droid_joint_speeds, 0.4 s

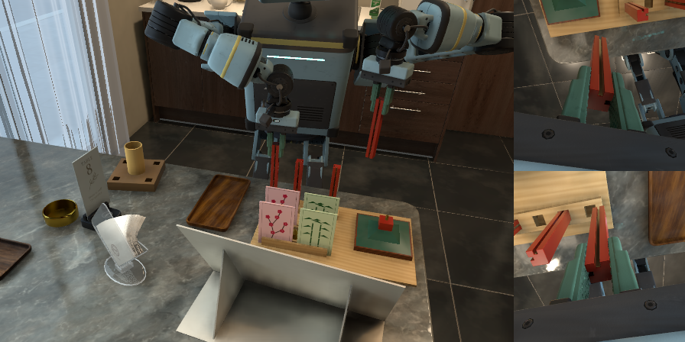R joints 139 15 -113 117 104 -66 98, 376 -27 197, 0 0 -100, -7 -100 0, 20. L joints 150 54 -99 123 117 -95 41, 378 231 354, 0 0 -100, -47 -88 0, 19. Torso joints 420. Base. Camera 1409 44 783, -84 -10 -53, -14 99 3

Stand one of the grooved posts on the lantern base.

[0.24, 0.68, 0.16, 0.29, 0.22, -0.36, -0.89, 1.00, -0.01, 0.01, 0.00, 0.00, 0.00, 0.00, 0.00, 1.00, 0.001, 0.000, 0.000, 0.000]
